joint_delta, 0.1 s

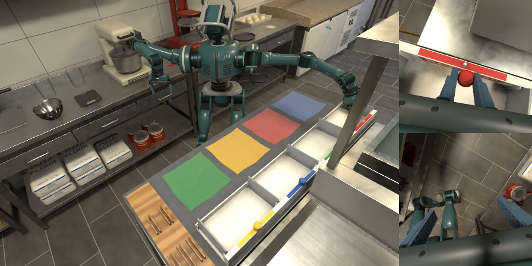R joints -6 111 22 129 -65 88 -136, 312 -323 183, 0 0 -100, 0 -100 0, 110. L joints 115 98 -112 71 -112 62 33, 358 788 100, 33 47 -82, 82 -57 0, 27. Torso joints 354. Base. Camera 1446 193 876, -73 -20 -65, -19 98 -9

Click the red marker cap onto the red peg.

L495493492485508486497473 B500500500
